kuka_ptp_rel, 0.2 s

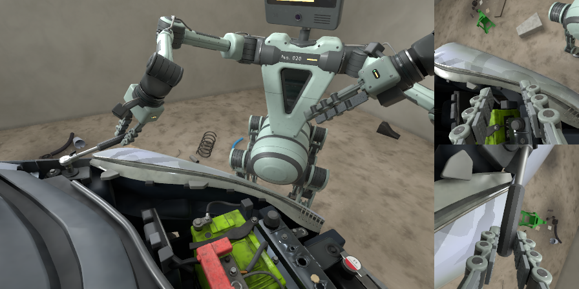R joints 110 36 -112 71 -105 103 48, 664 -397 922, 3 -61 -79, -35 -75 56, 19. L joints 78 37 -45 88 -67 98 -80, 548 80 1022, -11 -68 -72, -71 57 -42, 37. Torso joints 282. Camera 1081 26 1265, -77 -28 -57, -35 94 1

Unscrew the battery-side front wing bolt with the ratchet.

R: PTP_REL {A1 4.56, A2 12.68, A3 -2.56, A4 13.57, A5 -4.77, A6 -9.81, A7 -13.47}
R: GRIP(0.0)
L: PTP_REL {A1 -0.09, A2 -0.04, A3 -0.04, A4 0.09, A5 -0.06, A6 -0.09, A7 -0.01}
SET_torso({t1 1.0})
